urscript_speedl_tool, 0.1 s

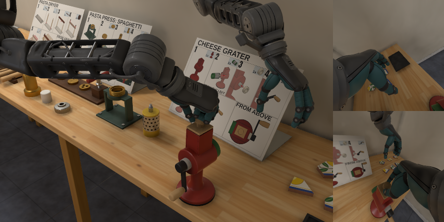R 80 396 620, 8 93 35, 99 -3 -15, 10, tips 15 29 124, 15 65 125, 6 45 63, -10 43 55. L 264 388 625, -13 98 -12, -72 -1 69, 74, tips 15 -2 125, 21 -92 126, 4 -91 125, -12 -91 122. Camera 637, 0 52 86, 100 0 0

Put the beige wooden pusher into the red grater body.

speedl(in_tool([0.008, -0.009, -0.111, 0.00, 0.00, 0.00]), a=5) # right
rq_move(215) # right
set_thumb([0.001, -0.025, 0.001]) # right
set_index([0.001, 0.026, 0.001]) # right
set_middle([0.000, 0.000, 0.000]) # right
set_ring([0.000, 0.000, 0.000]) # right
speedl(in_tool([0.000, 0.000, 0.000, 0.00, 0.00, 0.00]), a=5) # left
rq_move(58) # left
set_thumb([0.000, 0.000, 0.000]) # left
set_index([0.000, 0.000, 0.000]) # left
set_middle([0.000, 0.000, 0.000]) # left
set_ring([0.000, 0.000, 0.000]) # left
